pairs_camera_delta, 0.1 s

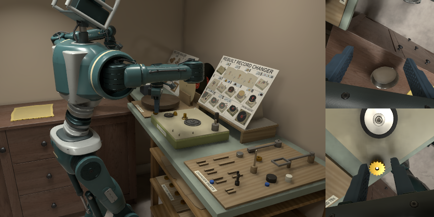R -30 2 1416, -1 94 35, -10 35 -93, 35. L -300 -235 1577, -1 94 35, -80 20 -56, 80. Base. Camera 583, 1 -94 -35

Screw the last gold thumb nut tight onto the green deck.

R: position x=+38 y=+1 z=-36 rotation rx=+0.0 ry=-8.0 rz=-3.0 | L: position x=+0 y=+0 z=+0
